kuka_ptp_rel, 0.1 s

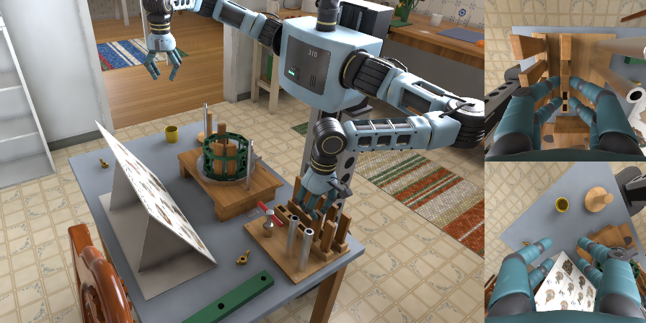R joints 119 48 -104 89 -71 98 76, 503 -247 291, 0 0 -100, -81 59 0, 36, tips 19 -26 131, 19 26 131, -19 26 131, -19 -26 131. L joints 115 88 -121 122 -93 85 35, 375 363 117, 0 0 -100, 100 1 0, 9, tips 19 13 131, 19 -13 131, -19 -11 131, -19 12 131. Torso joints 629. Base. Camera 908 786 734, -47 -66 -59, -83 56 4

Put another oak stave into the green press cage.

R: GRIP(36.5)
L: GRIP(0.0)
L: SET_thumb({thumb_x 0.0, thumb_y -8.1, thumb_z -4.7})
L: SET_index({index_x 0.0, index_y 12.6, index_z -6.7})
L: SET_middle({middle_x 0.0, middle_y 12.6, middle_z -7.0})
L: SET_ring({ring_x 0.0, ring_y -12.6, ring_z -6.0})
